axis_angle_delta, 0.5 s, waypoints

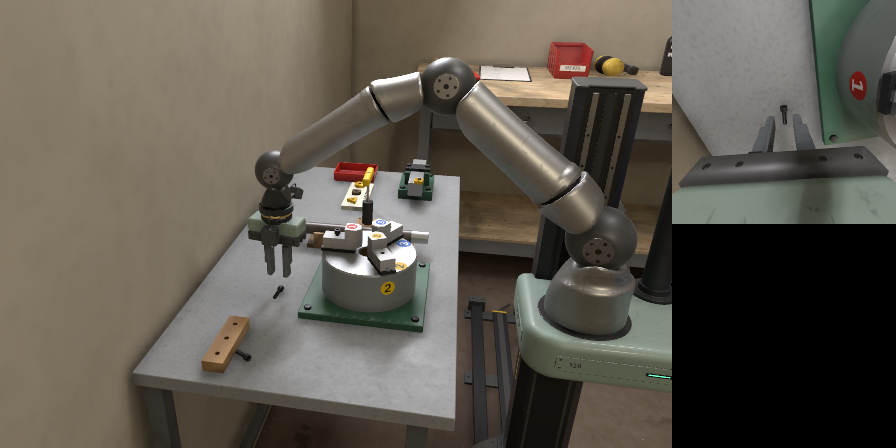R 12 -608 57, 1 0 -100, 12 99 0, 25. Base. Camera 1021 -273 677, -88 -18 -44, -20 98 0

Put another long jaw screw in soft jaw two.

position: 0.0 0.0 -4.4; rotation: 0.07 0.52 -0.85 1.6
base: 0.0 0.0 0.0
